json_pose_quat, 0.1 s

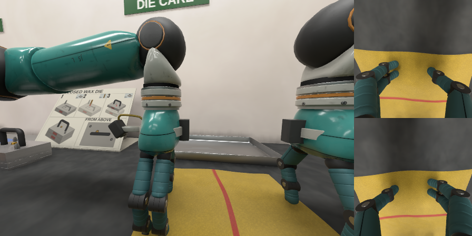R 372 -151 28, -1 0 -100, -100 -1 1, 60, tips 0 -39 146, 12 38 147, -12 38 147. L 366 65 26, -2 0 -100, 100 0 -2, 59, tips 0 39 145, 12 -38 147, -12 -38 147. Base. Camera 195 14 178, 98 16 -10, 16 -99 0
{"right": {"position": [0.372, -0.151, 0.028], "rotation": [0.003, 0.710, -0.705, -0.005], "gripper": 0.060, "thumb": [0.000, -0.039, 0.146], "index": [0.012, 0.038, 0.147], "middle": [-0.012, 0.038, 0.147]}, "left": {"position": [0.366, 0.065, 0.026], "rotation": [0.006, -0.707, -0.707, 0.008], "gripper": 0.059, "thumb": [0.000, 0.039, 0.145], "index": [0.012, -0.038, 0.147], "middle": [-0.012, -0.038, 0.147]}, "base": [0.000, 0.000, 0.000]}

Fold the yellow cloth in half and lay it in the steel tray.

{"right": {"position": [0.372, -0.151, 0.019], "rotation": [0.003, 0.709, -0.705, -0.005]}, "left": {"position": [0.366, 0.066, 0.017], "rotation": [0.005, -0.708, -0.707, 0.008], "gripper": 0.060, "index": [0.012, -0.038, 0.146]}}
